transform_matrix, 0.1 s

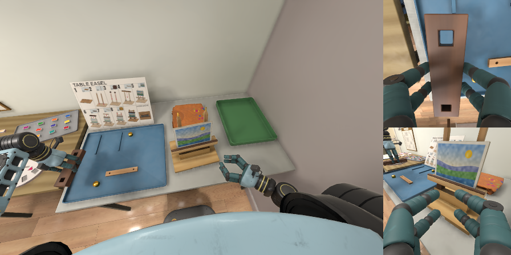R 296 -184 166, 71 67 -21, 68 -73 0, 22, tips 19 -19 131, 19 19 131, -19 19 131, -19 -19 131. L 421 513 108, 0 0 -100, -12 -99 0, 41, tips 19 28 130, 19 -30 131, -19 -30 131, -19 28 131. Base. Camera 123 -11 697, 58 -10 -81, -17 -99 0
right matrix: 0.158 0.683 0.713 0.296 0.144 -0.730 0.668 -0.184 0.977 -0.003 -0.214 0.166; gripper: 0.022; thumb: 0.019 -0.019 0.131; index: 0.019 0.019 0.131; middle: -0.019 0.019 0.131; ring: -0.019 -0.019 0.131
left matrix: 0.992 -0.123 0.004 0.421 -0.123 -0.992 0.002 0.513 0.004 -0.002 -1.000 0.108; gripper: 0.041; thumb: 0.019 0.028 0.130; index: 0.019 -0.030 0.131; middle: -0.019 -0.030 0.131; ring: -0.019 0.028 0.131
base: 0.000 0.000 0.000

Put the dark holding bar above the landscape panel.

right matrix: 0.158 0.683 0.713 0.297 0.145 -0.730 0.668 -0.184 0.977 -0.002 -0.214 0.166; index: 0.019 0.019 0.132
left matrix: 0.992 -0.123 -0.002 0.422 -0.123 -0.992 -0.003 0.513 -0.001 0.003 -1.000 0.112; gripper: 0.027; thumb: 0.019 -0.003 0.117; index: 0.019 0.018 0.105; middle: -0.019 0.017 0.106; ring: -0.019 -0.016 0.106
